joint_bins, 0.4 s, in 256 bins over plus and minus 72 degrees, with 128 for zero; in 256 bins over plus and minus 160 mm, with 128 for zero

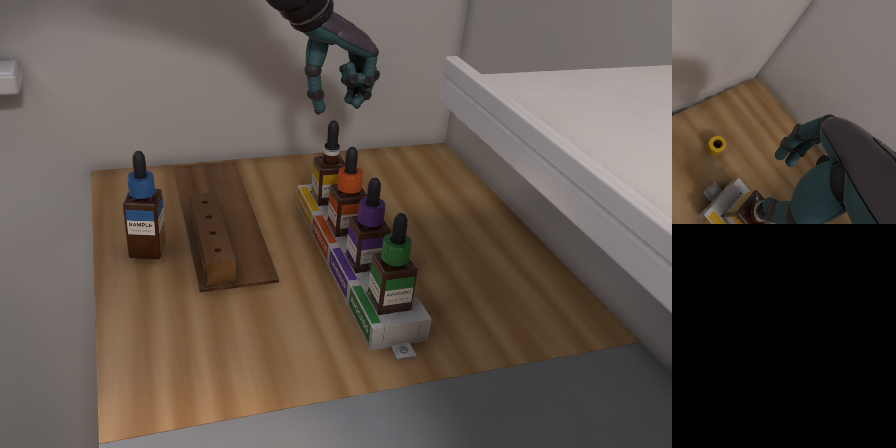R joints 40 50 30 82 -61 23 44, 665 -215 172, 0 -2 -100, 94 -35 1, 41, tips 14 19 125, 24 75 125, 7 76 125, -10 41 66, -22 39 59. Torso joints 790. Base. Camera -84 -709 534, 71 46 -53, 57 -82 7

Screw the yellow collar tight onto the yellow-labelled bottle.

117 151 129 104 127 129 121 110 128 128 128 128 128 128 128 128 128 128 128 128 128 128 128 129 128 128 128
